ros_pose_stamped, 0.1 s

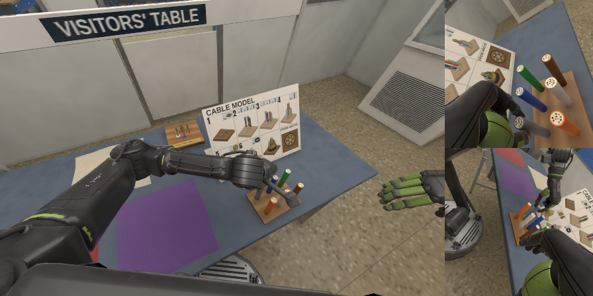R 280 -452 1001, 0 0 -100, 9 100 0, 96, tips 15 -12 123, 21 106 124, 4 106 125, -13 107 122, -28 104 102. L 361 -104 914, -1 0 -100, -82 58 1, 6, tips 15 -31 124, 17 -61 125, 6 -44 65, -9 -41 58, -21 -39 52. Base. Head 5 50. Camera 98 3 1404, 64 6 -77, 9 -100 0
right_pose: {position: {x: 0.2797, y: -0.4523, z: 1.0013}, orientation: {x: -0.046, y: -0.999, z: -0.002, w: 0.001}}
right_gripper: {position: 0.0960}
right_thumb: {thumb_x: 0.0149, thumb_y: -0.0120, thumb_z: 0.1231}
right_index: {index_x: 0.0211, index_y: 0.1057, index_z: 0.1242}
right_middle: {middle_x: 0.0040, middle_y: 0.1063, middle_z: 0.1253}
right_ring: {ring_x: -0.0125, ring_y: 0.1067, ring_z: 0.1216}
right_little: {little_x: -0.0281, little_y: 0.1044, little_z: 0.1022}
left_pose: {position: {x: 0.3606, y: -0.1039, z: 0.9136}, orientation: {x: 0.461, y: -0.888, z: -0.003, w: 0.001}}
left_gripper: {position: 0.0060}
left_thumb: {thumb_x: 0.0150, thumb_y: -0.0312, thumb_z: 0.1238}
left_index: {index_x: 0.0168, index_y: -0.0605, index_z: 0.1252}
left_middle: {middle_x: 0.0065, middle_y: -0.0440, middle_z: 0.0654}
left_ring: {ring_x: -0.0095, ring_y: -0.0407, ring_z: 0.0575}
left_little: {little_x: -0.0210, little_y: -0.0395, little_z: 0.0524}
base: {forward: 0.0000, left: 0.0000, turn_left: 0.000}
head: {pan: 0.087, tilt: 0.872}

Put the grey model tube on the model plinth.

right_pose: {position: {x: 0.2795, y: -0.4524, z: 1.0013}, orientation: {x: -0.046, y: -0.999, z: -0.001, w: 0.000}}
left_pose: {position: {x: 0.3605, y: -0.1039, z: 0.9203}, orientation: {x: 0.460, y: -0.888, z: -0.003, w: 0.001}}
left_gripper: {position: 0.0000}
left_thumb: {thumb_x: 0.0167, thumb_y: -0.0474, thumb_z: 0.1190}
left_index: {index_x: 0.0177, index_y: -0.0461, index_z: 0.1197}
left_middle: {middle_x: 0.0064, middle_y: -0.0439, middle_z: 0.0644}
left_ring: {ring_x: -0.0100, ring_y: -0.0413, ring_z: 0.0569}
left_little: {little_x: -0.0206, little_y: -0.0395, little_z: 0.0522}
base: {forward: -0.0001, left: 0.0000, turn_left: 0.000}
head: {pan: 0.086, tilt: 0.872}
